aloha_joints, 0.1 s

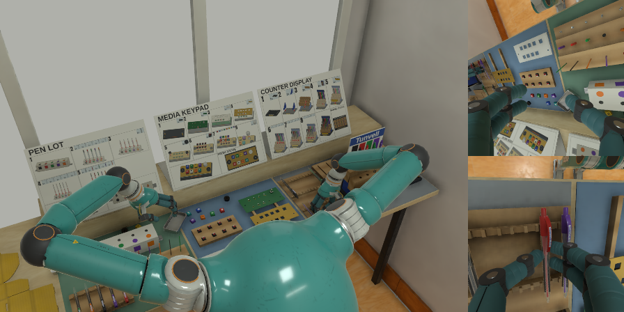R joints 62 99 -81 104 112 -51 -81, 361 -437 23, -1 25 -97, 0 97 25, 6, tips 0 -12 145, 12 11 146, -12 11 146. L joints 110 85 -92 117 125 -56 -65, 421 160 235, 1 -50 -86, 34 82 -47, 50, tips 0 34 145, 12 -33 147, -12 -32 146. Torso joints 461. Base. Camera -542 394 1259, 69 -35 -63, -45 -89 0
[1.913, 1.478, -1.598, 2.038, 2.185, -0.980, -1.134, 0.39, 0.000, 0.034, 0.145, 0.012, -0.033, 0.147, -0.012, -0.032, 0.146, 1.083, 1.731, -1.406, 1.819, 1.948, -0.892, -1.418, 0.05, 0.000, -0.012, 0.145, 0.012, 0.011, 0.146, -0.012, 0.011, 0.146, 0.461, 0.000, 0.000, 0.000]

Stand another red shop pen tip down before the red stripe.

[1.913, 1.479, -1.598, 2.038, 2.185, -0.980, -1.135, 0.39, 0.000, 0.034, 0.145, 0.012, -0.032, 0.146, -0.012, -0.033, 0.146, 1.090, 1.746, -1.396, 1.828, 1.955, -0.909, -1.418, 0.00, 0.000, -0.002, 0.141, 0.012, 0.005, 0.144, -0.012, 0.004, 0.144, 0.461, 0.000, 0.000, 0.000]
